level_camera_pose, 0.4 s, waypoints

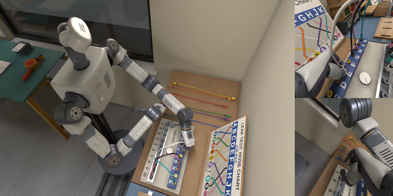R -29 1088 645, -3 100 1, 30 0 96, 13, tips 17 27 106, 17 67 108, 7 43 74, -10 40 66, -21 39 59. L 114 1146 434, -33 93 -19, -50 0 86, 0, tips 16 -41 123, 17 -52 125, 6 -43 71, -10 -40 65, -21 -39 59. Base. Camera 1203, -7 81 58, 100 8 0
R493772411497600501530500596013t500500500i500500500m500500500r500500500l500500500 L528786358467593481450500586000t500500500i500500500m500500500r500500500l500500500 B500500500

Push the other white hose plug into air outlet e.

Rl500500499 L530785359467593482449499586000t504463479i508536475m500500496r500500496l501500496
